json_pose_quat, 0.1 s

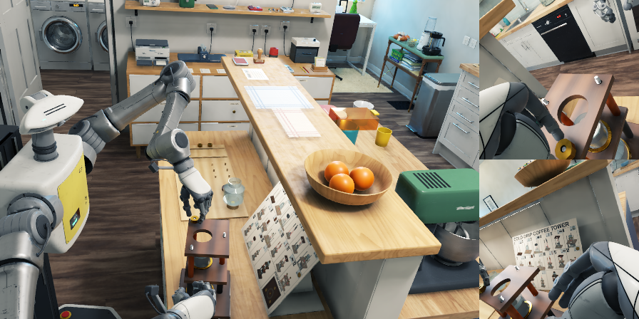R 525 -360 1090, -29 82 -50, 94 33 0, 19, tips 16 33 134, 25 69 135, 6 68 135, -11 69 131. L 505 -58 1077, -1 0 -100, -82 58 1, 16, tips 15 -28 134, 17 -73 135, 7 -46 75, -11 -44 67. Base. Camera 591 -1080 1888, 3 86 -50, 100 1 8
{"right": {"position": [0.525, -0.360, 1.090], "rotation": [0.410, -0.502, -0.704, -0.290], "gripper": 0.019, "thumb": [0.016, 0.033, 0.134], "index": [0.025, 0.069, 0.135], "middle": [0.006, 0.068, 0.135], "ring": [-0.011, 0.069, 0.131]}, "left": {"position": [0.505, -0.058, 1.077], "rotation": [0.005, 0.459, -0.888, -0.003], "gripper": 0.016, "thumb": [0.015, -0.028, 0.134], "index": [0.017, -0.073, 0.135], "middle": [0.007, -0.046, 0.075], "ring": [-0.011, -0.044, 0.067]}, "base": [0.000, 0.000, 0.000]}

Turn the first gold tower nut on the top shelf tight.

{"right": {"position": [0.524, -0.361, 1.090], "index": [0.025, 0.068, 0.136]}, "left": {"position": [0.506, -0.059, 1.077], "rotation": [0.000, 0.662, -0.750, -0.001], "middle": [0.007, -0.047, 0.076], "ring": [-0.011, -0.043, 0.070]}}
